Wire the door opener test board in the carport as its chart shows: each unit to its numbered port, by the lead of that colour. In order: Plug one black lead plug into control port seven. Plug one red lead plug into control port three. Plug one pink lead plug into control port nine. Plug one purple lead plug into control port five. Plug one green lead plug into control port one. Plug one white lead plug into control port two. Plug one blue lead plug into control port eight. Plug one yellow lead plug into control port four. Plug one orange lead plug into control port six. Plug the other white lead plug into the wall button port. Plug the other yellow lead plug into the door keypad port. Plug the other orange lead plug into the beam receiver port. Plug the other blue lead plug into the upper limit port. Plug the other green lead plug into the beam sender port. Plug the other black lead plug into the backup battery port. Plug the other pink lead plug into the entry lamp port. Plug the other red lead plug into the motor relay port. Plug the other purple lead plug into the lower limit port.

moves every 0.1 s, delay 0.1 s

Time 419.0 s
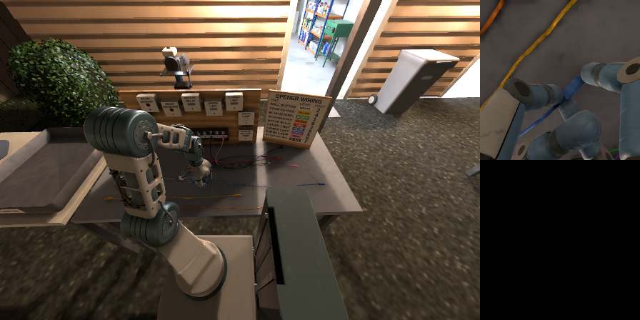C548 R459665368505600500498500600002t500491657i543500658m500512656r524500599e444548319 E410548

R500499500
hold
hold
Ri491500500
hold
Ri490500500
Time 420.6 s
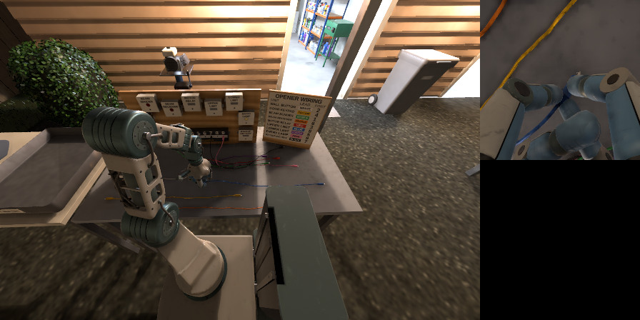C548 R459665368505600500498500600002t500491657i523500658m500512656r524500599e444548318 E410548

hold
Ri499500498
hold
hold
hold
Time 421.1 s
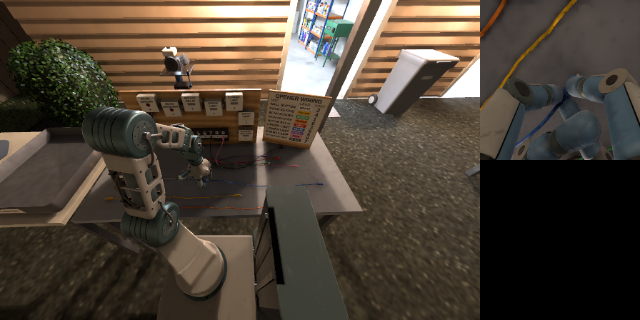C548 R459665368505600500498500600002t500491657i523500658m500512656r524500599e444548318 E410548

R500496500500502501500
R500490500500505503500
R500482500500510505500
R500475502501514507500
R501471507502518510500
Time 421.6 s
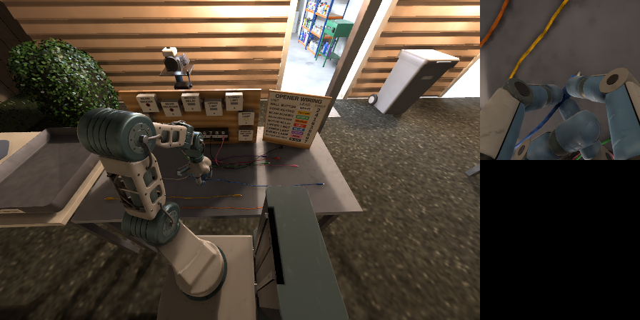C548 R458659368500600500508500600002t500491657i523500657m500512656r524500599e444547316 E410548

R503472512502522512500
R506476520503524513500
R507481525504524513500
R507484528506523512500
R507485529507523512500
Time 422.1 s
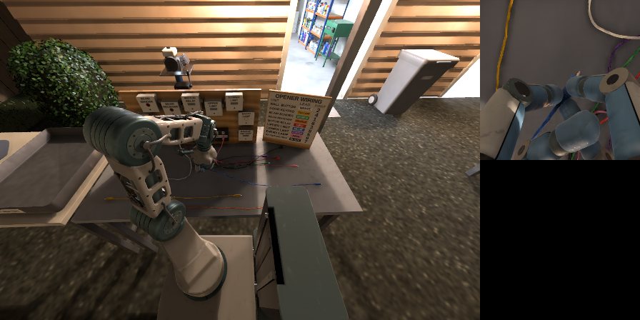C548 R460646377481597511548500588002t500491657i523500657m500512656r524500599e449546313 E410548

R507486529508524511500
R507488530509524510500
R506490530510524509500
R506492529511524508500
R505495528512524507500
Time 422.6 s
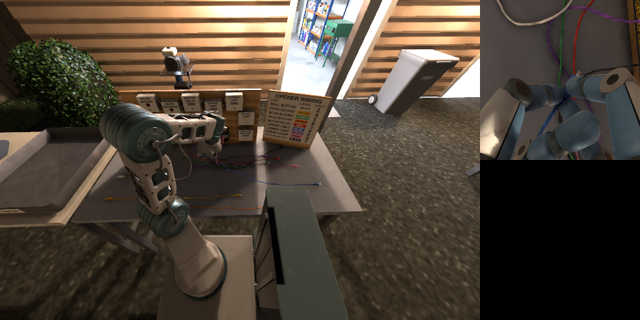C548 R464639394474590536581500558002t500491657i523500657m500512656r524500599e453546316 E410548

R504497528513524506500
R504498529513524505500
R504500530513523504500
R503505531511520502500
R502509530509516501500
